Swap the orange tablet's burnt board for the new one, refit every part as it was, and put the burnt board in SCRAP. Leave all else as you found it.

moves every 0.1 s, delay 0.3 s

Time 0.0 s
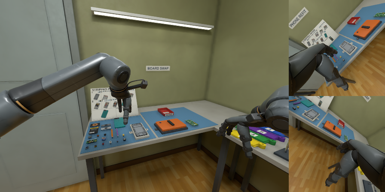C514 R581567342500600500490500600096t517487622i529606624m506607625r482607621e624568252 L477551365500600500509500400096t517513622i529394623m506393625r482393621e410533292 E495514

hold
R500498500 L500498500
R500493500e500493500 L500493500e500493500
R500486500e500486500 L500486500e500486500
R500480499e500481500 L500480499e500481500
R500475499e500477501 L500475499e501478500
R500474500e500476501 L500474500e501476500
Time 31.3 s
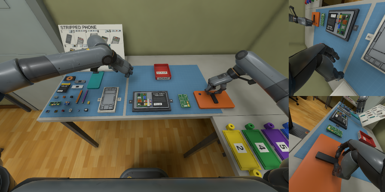C552 R599628360505599490401506513007t517529609i525560610m506545564r486543557e613569278 L463607378479583552407467515044t517483623i526423625m506423624r485422621e392549294 E500552

L498496479484498495500
L500495480485499495500
L501494483487500495500
L501494486489500496500
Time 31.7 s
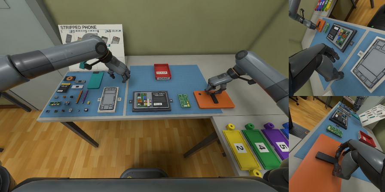C552 R599628360505599490401506513007t517529609i525560610m506545564r486543557e613569278 L460607367483595525404479517044t517483623i526423625m506423624r485422621e391548293 E500552

L501494488491500497500
L501495490493501497500
Re501500500 L501496493495501497500e500497499
L501497496
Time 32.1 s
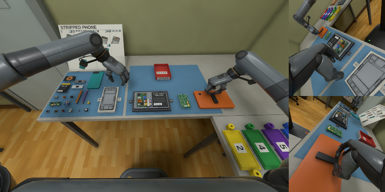C552 R599628360505599490401506513007t517529609i525560610m506545564r486543557e613569278 L461605359490599508403489520044t517483623i526423625m506423624r485422621e391548292 E500552

L501498499499500500500
L500500500
hold
hold
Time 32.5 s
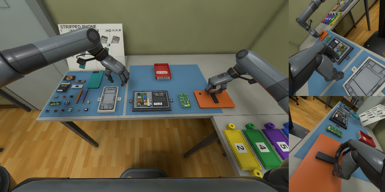C552 R599627360505599490401506513007t517529609i525560610m506545564r486543557e613568278 L461603356493600502403493521044t517483623i526423625m506423624r485422621e391546292 E500552

hold
Lt506497501i501495500m500499501
Lt532482498i502481499m500488502r500494501
Lt550460485i505453487m500465502r498478500
Lt545442467i506446477m500437485r496459494
Rt506520489i499485491 Lt514436456i505459475m500445479r495446479
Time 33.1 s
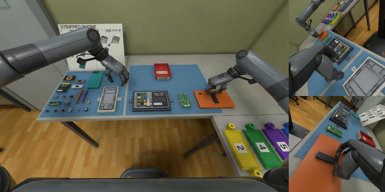C552 R599627360505599490401506513007t517529609i525560610m506545564r486543557e613568278 L461603356493600502403493521044t519483624i526422625m506423625r485422621e391546292 E500552

Lt488451465m500470482r496459478
Lt487476484i501494494m500490491r499488492
Lt494494497i500501501m500496496r500498498
Lt496504507i499509509m500526515r501510507
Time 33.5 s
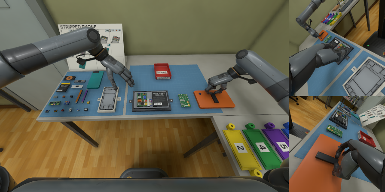C552 R599627360505599490401506513007t517529609i525560610m506545564r486543557e613568278 L461603356493600502403493521044t576424592i532365605m506362615r481378615e391546292 E500552

Lt490511514i498517514m500581513r505552516
Lt482517515i498521516m500602472r508592490
Lt478517511i498522513m500572444r506582451
Lt484511505r503541442
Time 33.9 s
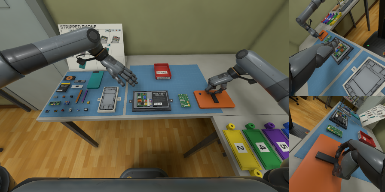C552 R599627360505599490401506513007t517529609i525560610m506545564r486543557e613568278 L461603356493600502403493521028t563401577i533360600m506353607r479363605e391546292 E500552

Lt491505501
Lt497503501m500500493r500500489
Rt506519490i499485492 Lt498502501m500499495r500500496
Rt503509496i499493497 L505501500500501500500
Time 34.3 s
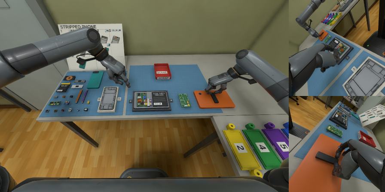C552 R599627360505599490401506513007t517529609i525560610m506545564r486543557e613568278 L461603356493600502403493521000t539420594i530388620m506460573r487463571e391546292 E500552

Rt500499500i500499500 L513503501500502500500
R500498500i500501500 L523511503500504500500
R499493500t500501500i500501500 L531521505500507500500
R493487499501504500500t500499500 L529531505500508500500
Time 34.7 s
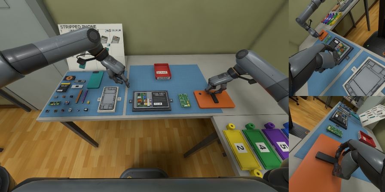C552 R599627360505599490401506513007t517529609i525560610m506545564r486543557e613568278 L462603356493600502403493522000t535423595i530390620m506460565r487462559e391547293 E500552

R483484497501510500500t500495500i500507500m500499505r500498504 L520537503500508500500e520516514
R473485494501514500500t500490499i501512499m500500506r500497506 L510534500500507499500
R465488493502517499500t500487501i501515499m500500506r500498507 L504525500501505499500
R462491493502518499500t500488502i501513502m500500506r500499505 L500517500501502500500
